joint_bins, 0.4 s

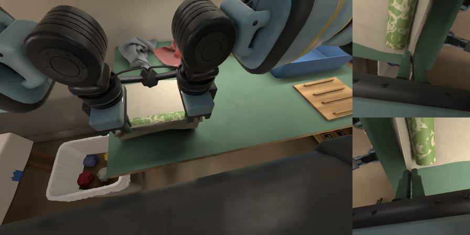R joints 136 31 -91 124 101 -89 4, 391 -89 92, 0 -1 -100, 100 -2 1, 5. L joints 128 28 -84 122 98 -95 3, 395 77 91, 0 0 -100, -100 1 0, 7. Torso joints 307. Base. Head -12 58. Camera 212 -14 393, 52 -11 -85, -21 -98 0

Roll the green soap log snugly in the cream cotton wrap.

124 126 127 110 123 126 112 7 125 126 127 109 122 127 111 17 128 128 128 128 128 128
